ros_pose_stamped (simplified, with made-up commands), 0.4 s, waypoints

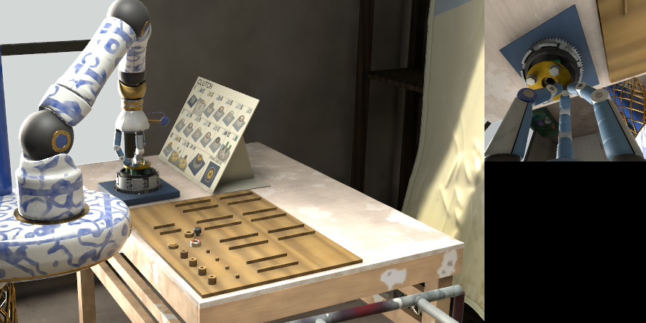R 265 443 107, -2 0 -100, -60 -80 1, 10, tips 0 -13 147, 11 6 147, -12 6 147. Base. Camera 144 -1590 708, 20 94 -29, 98 -21 1
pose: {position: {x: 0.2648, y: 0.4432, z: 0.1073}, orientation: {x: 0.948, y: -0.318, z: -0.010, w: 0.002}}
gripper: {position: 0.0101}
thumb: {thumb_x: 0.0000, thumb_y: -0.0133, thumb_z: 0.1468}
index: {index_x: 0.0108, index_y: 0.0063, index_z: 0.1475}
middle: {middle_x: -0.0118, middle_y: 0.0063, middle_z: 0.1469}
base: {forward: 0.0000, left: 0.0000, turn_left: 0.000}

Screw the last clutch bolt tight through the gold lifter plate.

pose: {position: {x: 0.2647, y: 0.4429, z: 0.1066}, orientation: {x: 0.745, y: -0.667, z: -0.010, w: -0.004}}
gripper: {position: 0.0000}
thumb: {thumb_x: 0.0000, thumb_y: -0.0030, thumb_z: 0.1429}
index: {index_x: 0.0008, index_y: 0.0008, index_z: 0.1412}
middle: {middle_x: -0.0004, middle_y: 0.0002, middle_z: 0.1407}
base: {forward: -0.0001, left: 0.0000, turn_left: 0.000}
